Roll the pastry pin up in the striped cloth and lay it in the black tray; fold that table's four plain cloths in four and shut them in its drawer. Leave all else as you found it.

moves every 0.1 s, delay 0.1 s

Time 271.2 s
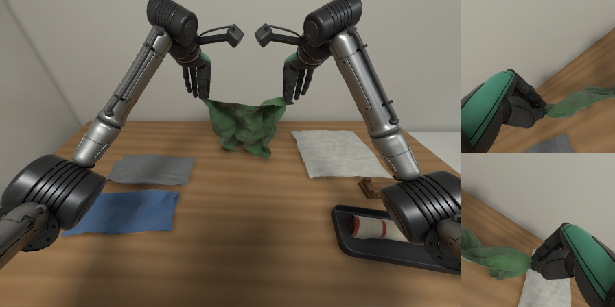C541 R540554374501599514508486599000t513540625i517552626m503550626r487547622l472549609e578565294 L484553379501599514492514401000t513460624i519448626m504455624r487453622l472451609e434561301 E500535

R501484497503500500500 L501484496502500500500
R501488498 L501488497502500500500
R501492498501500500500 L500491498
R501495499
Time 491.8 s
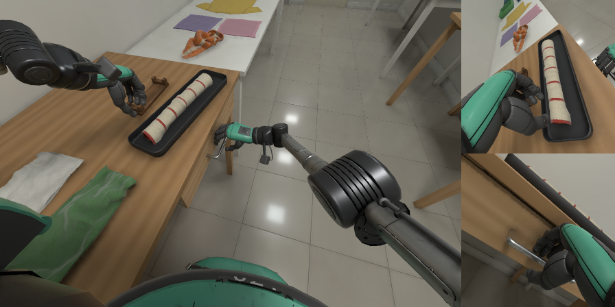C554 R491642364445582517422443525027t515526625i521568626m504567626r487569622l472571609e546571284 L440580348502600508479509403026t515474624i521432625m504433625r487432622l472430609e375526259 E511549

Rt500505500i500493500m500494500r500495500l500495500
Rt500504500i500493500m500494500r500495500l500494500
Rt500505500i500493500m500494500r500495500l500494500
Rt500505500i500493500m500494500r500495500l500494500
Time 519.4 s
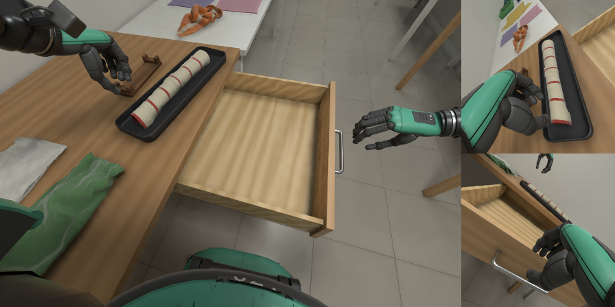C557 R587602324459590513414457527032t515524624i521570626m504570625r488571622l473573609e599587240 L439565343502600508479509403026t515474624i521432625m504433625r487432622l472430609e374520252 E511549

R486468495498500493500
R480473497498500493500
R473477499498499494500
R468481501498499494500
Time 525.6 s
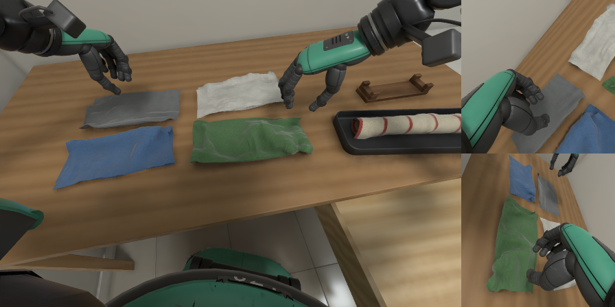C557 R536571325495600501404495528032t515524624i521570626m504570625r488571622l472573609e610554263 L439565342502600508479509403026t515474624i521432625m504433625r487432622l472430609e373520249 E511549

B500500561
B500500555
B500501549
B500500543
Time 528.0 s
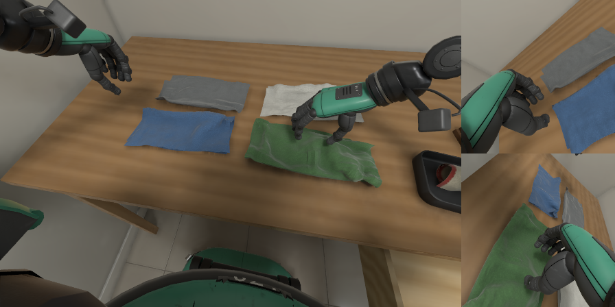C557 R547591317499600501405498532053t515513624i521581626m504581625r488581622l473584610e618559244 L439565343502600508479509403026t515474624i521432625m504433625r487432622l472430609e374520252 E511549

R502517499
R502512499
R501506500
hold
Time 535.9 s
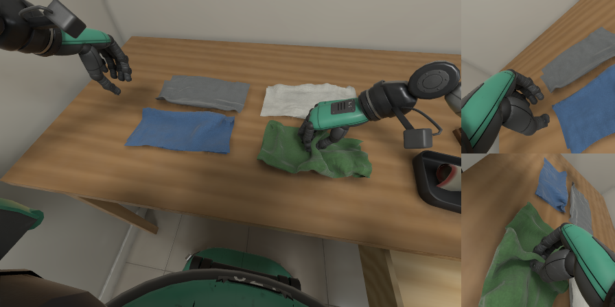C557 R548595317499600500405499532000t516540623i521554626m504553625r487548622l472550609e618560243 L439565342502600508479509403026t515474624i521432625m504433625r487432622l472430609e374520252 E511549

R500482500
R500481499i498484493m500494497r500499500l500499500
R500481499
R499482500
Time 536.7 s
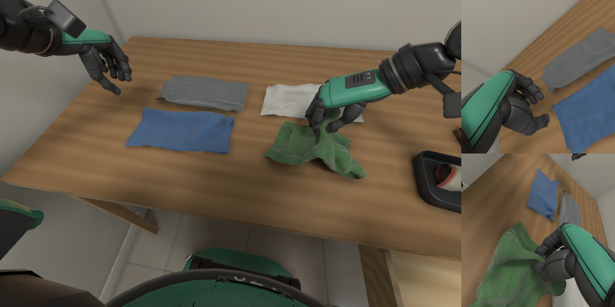C557 R548580316500600500405500532000t514541623i517555626m503553625r487547622l473549609e618556246 L439565342502600508479509403026t515474624i521432625m504433625r487432622l472430609e374520252 E511549

R500481499
R499481500
R499482500
R500482500
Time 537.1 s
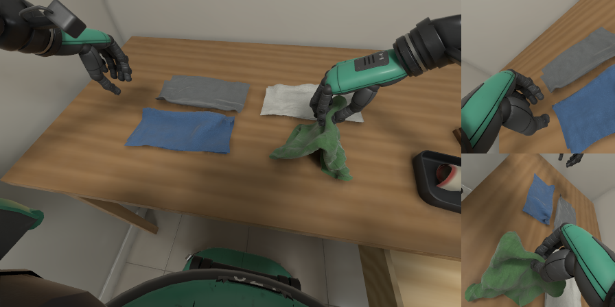C557 R547572316500600500405500532000t514541623i517555626m503553625r487547622l473549609e618554249 L439565342502600508479509403026t515474624i521432625m504433625r487432622l472430609e374520252 E511549

R500483499
R500485499
R499487500
R499490500
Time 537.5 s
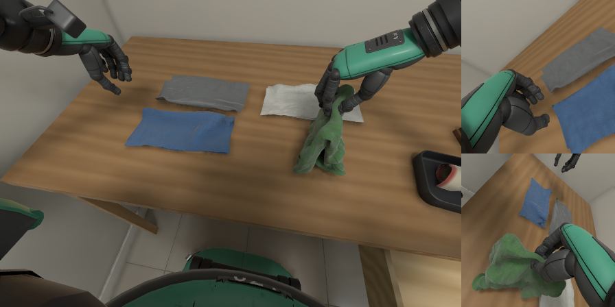C557 R547566316500600500405500532000t514541623i517555626m503553625r487547622l473549609e617552251 L439565342502600508479509403026t515474624i521432625m504433625r487432622l472430609e374520252 E511549

R500492500
hold
R500498500
hold
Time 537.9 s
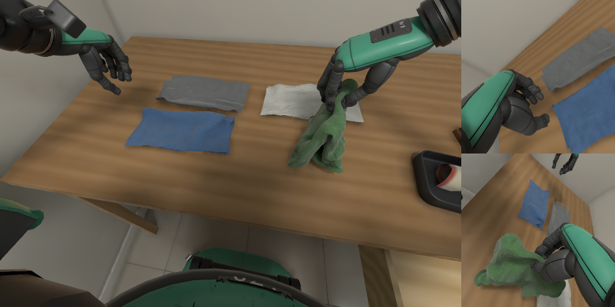C557 R547564316500600500405500531000t514541623i517555626m503553625r487547622l473549609e617551252 L439565342502600508479509403026t515474624i521432625m504433625r487432622l472430609e374520252 E511549

hold
hold
hold
hold
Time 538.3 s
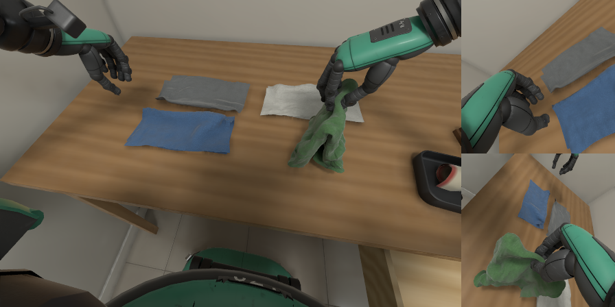C557 R547564316500600500405500531000t514541623i517555626m503553625r487547622l473549609e617551252 L439565342502600508479509403026t515474624i521432625m504433625r487432622l472430609e374520252 E511549

hold
hold
hold
hold
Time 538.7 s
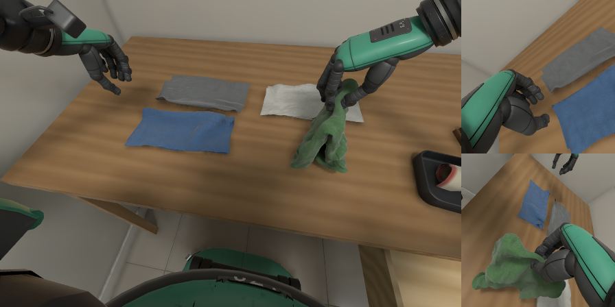C557 R547564316500600500405500531000t514541623i517555626m503553625r487547622l473549609e617551252 L439565342502600508479509403026t515474624i521432625m504433625r487432622l472430609e374520252 E511549

hold
hold
hold
hold
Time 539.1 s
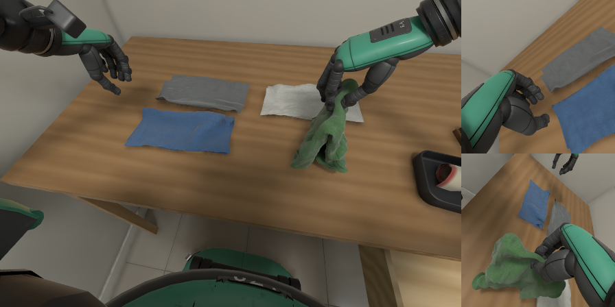C557 R547564316500600500405500531000t514541623i517555626m503553625r487547622l473549609e617551252 L439565342502600508479509403026t515474624i521432625m504433625r487432622l472430609e374520252 E511549

hold
R495494498501500501500
R490489497501500503500e500495503
R487486497501500503500
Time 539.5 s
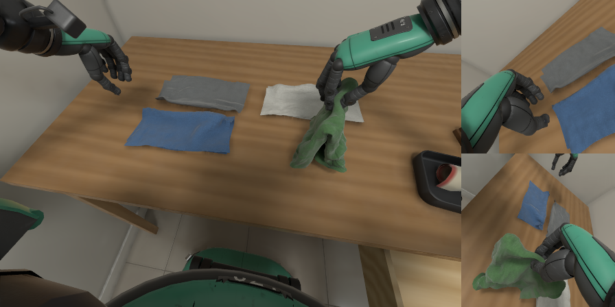C557 R545561315498600501405498531000t514541623i517555626m503553625r487547622l473549609e617550252 L439565342502600508479509403026t515474624i521432625m504433625r487432622l472430609e374520252 E511549

R488487497501500503500
R492491498
hold
hold
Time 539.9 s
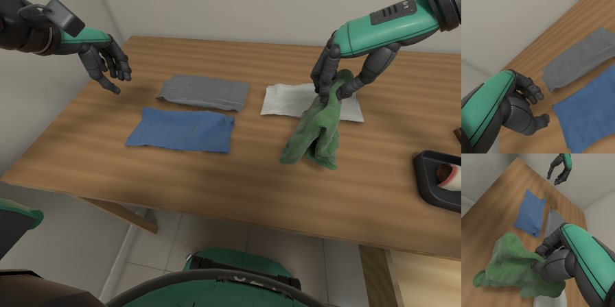C557 R542558315496600502405495531000t514541623i517555626m503553625r487547622l473549609e617549254 L439565342502600508479509403026t515474624i521432625m504433625r487432622l472430609e374520252 E511549

hold
hold
hold
hold
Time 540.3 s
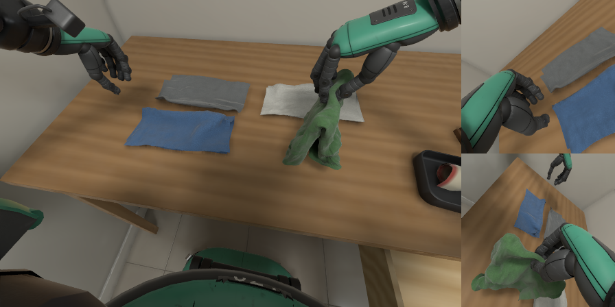C557 R542558315496600502405495531000t514541623i517555626m503553625r487547622l473549609e617549254 L439565342502600508479509403026t515474624i521432625m504433625r487432622l472430609e374520252 E511549

B500500499
B500500494
B500500487
B500500479
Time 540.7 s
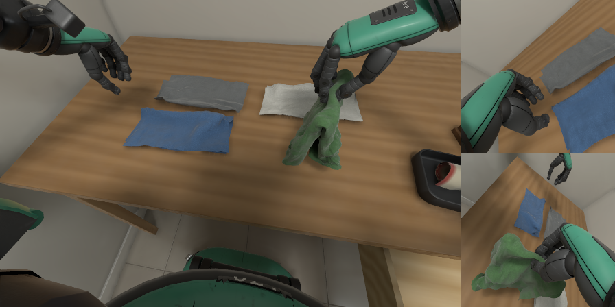C557 R542558315496600502405495531000t514541623i517555626m503553625r487547622l473549609e617549254 L439565342502600508479509403026t515474624i521432625m504433625r487432622l472430609e374520252 E511549

B500500471
B500500463
B500500457
B500499451
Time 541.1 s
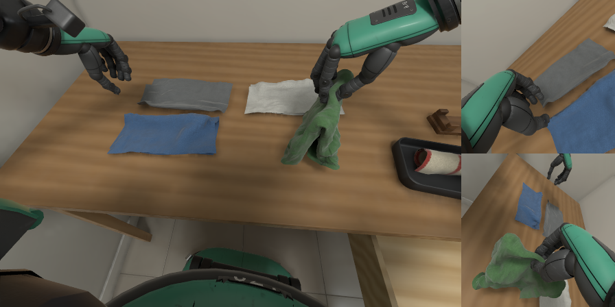C557 R542558315496600502405495531000t514541623i517555626m503553625r487547622l473549609e617549254 L439565342502600508479509403026t515474624i521432625m504433625r487432622l472430609e374520252 E511549

B500499444
B500500438
B500500433
B500500429
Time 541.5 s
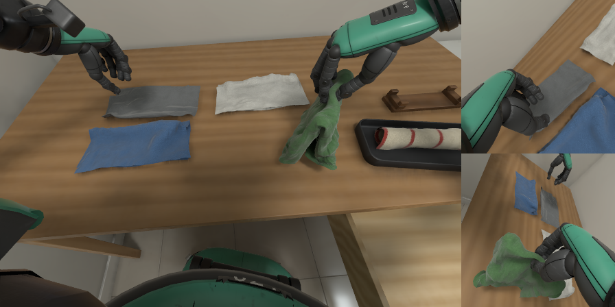C557 R542558315496600502405495531000t514541623i517555626m503553625r487547622l473549609e616549254 L439565342502600508479509403026t515474624i521432625m504433625r487432622l472430609e374520252 E511549

B501500424
B501500421
B500499418
B500499416
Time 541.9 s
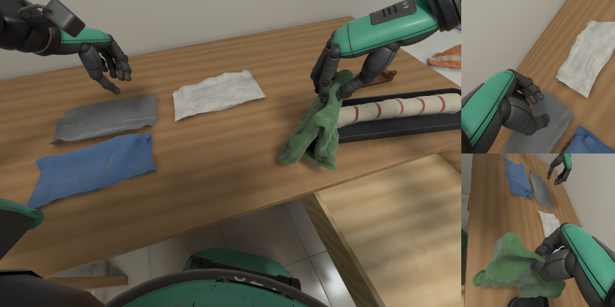C557 R542558315496600502405495531000t514541623i517555626m503553624r487547622l473549609e617549253 L439565342502600508479509403026t515474624i521432625m504433625r487432622l472430609e374520252 E511549

B500499414
B500500413
B500500413
B500500414
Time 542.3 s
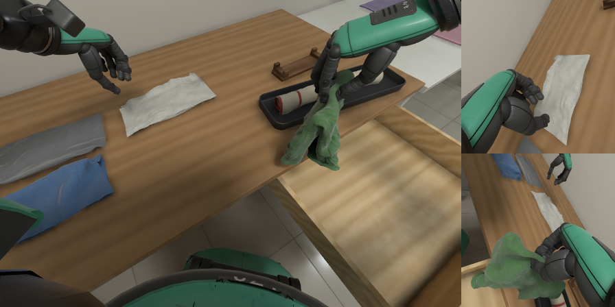C557 R542558315496600502405495531000t514541623i517555626m503553624r487547622l473549609e616549254 L439565342502600508479509403026t515474624i521432625m504433625r487432622l472430609e374520252 E511549

B500499415
B500499417
B500500419
B500500423
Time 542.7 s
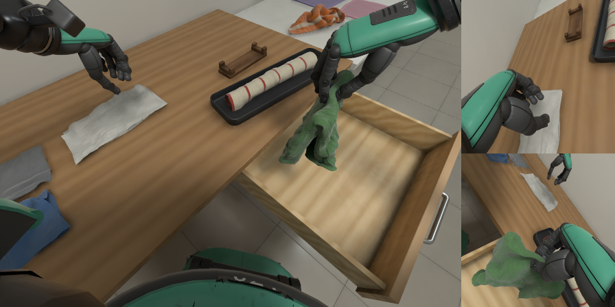C557 R542558315495600502405495531000t515541623i517555626m503553624r487547622l473549609e616549253 L439565342502600508479509403026t515474624i521432625m504433625r487432622l472430609e374520252 E511549

B501500427
B501500431
B500500436
B500499442
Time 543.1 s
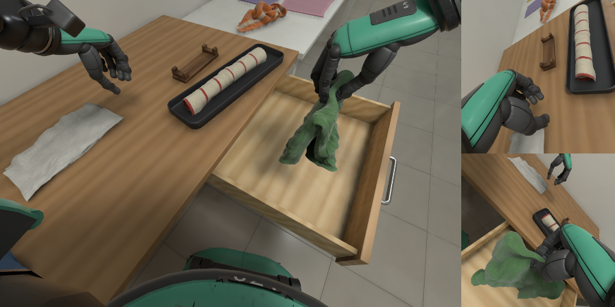C557 R542558315496600502405495531000t515541623i517555626m503553624r487547622l473549609e617549253 L439565342502600508479508403026t515474624i521432625m504433625r487432622l472430609e374520252 E511549

B500499448
B500500454
B500500461
B500500469
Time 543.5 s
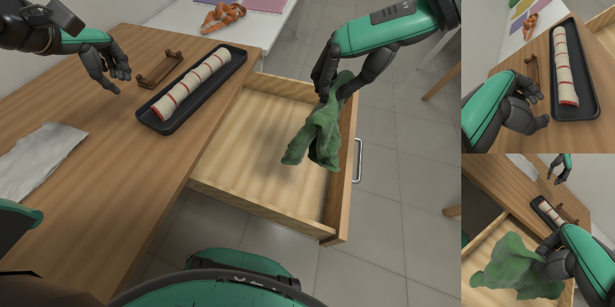C557 R542558315495600502405495531000t515541623i517555626m503553624r487547622l473549609e616549254 L439565342502600508479509403026t515474624i521432625m504433625r487432622l472430609e374520252 E511549

B500500476
B500500483
B500500491
hold
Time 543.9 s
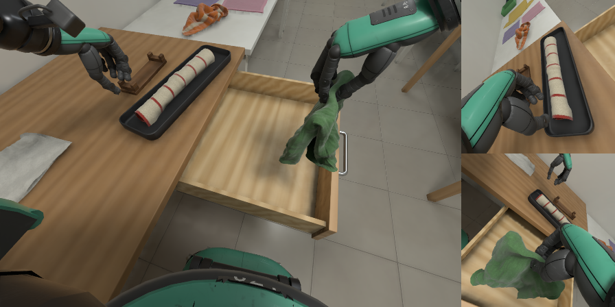C557 R542558315496600502405495531000t515541623i517555626m503553624r487547622l473549609e616549254 L439565342502600508479509403026t515474624i521432625m504433625r487432622l472430609e374520252 E511549

hold
hold
hold
hold
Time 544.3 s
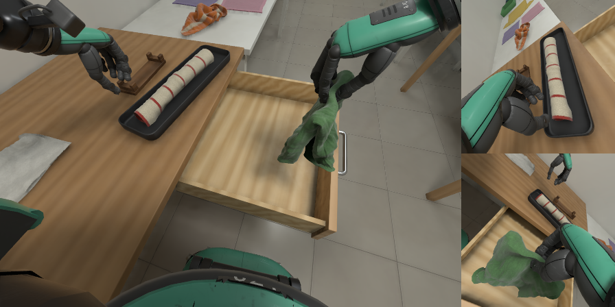C557 R542558315496600502405495531000t515541623i517555626m503553624r487547622l473549609e617549254 L439565342502600508479509403026t515474624i521432625m504433625r487432622l472430609e374520252 E511549

hold
hold
hold
hold
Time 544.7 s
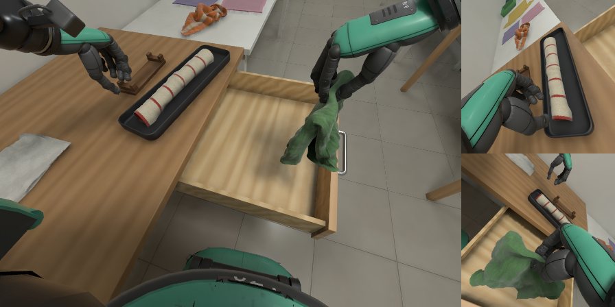C557 R542558315496600502405495531000t515541623i517555626m503553624r487547622l473549609e617549254 L439565342502600508479509403026t515474624i521432625m504433625r487432622l472430609e374520252 E511549

hold
hold
hold
hold
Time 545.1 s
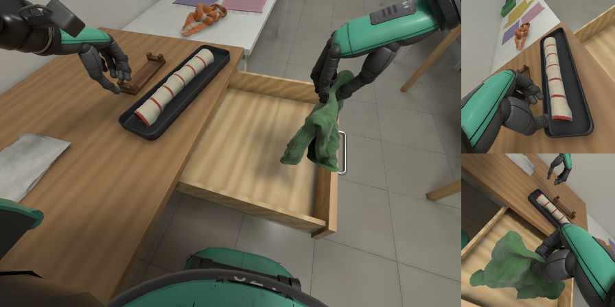C557 R542558315496600502405495531000t515541623i517555626m503553624r487547622l473549609e617549254 L439565342502600508479509403026t515474624i521432625m504433625r487432622l472430609e374520252 E511549

hold
hold
hold
R499501503
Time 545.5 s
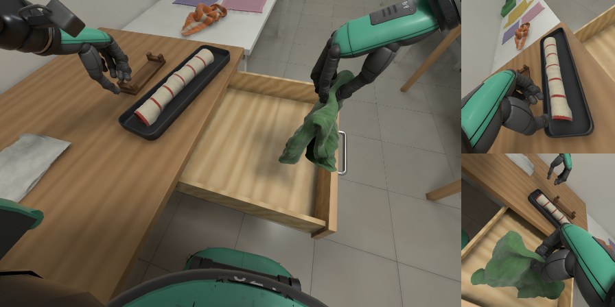C557 R542558315496600502405495531000t515541623i517555626m503553624r487547622l473549609e617549254 L439565342502600508479509403026t515474624i521432625m504433625r487432622l472430609e374520252 E511549

R498502506500500501500
R496504510
R495505513501500501500
R493506516501500502500
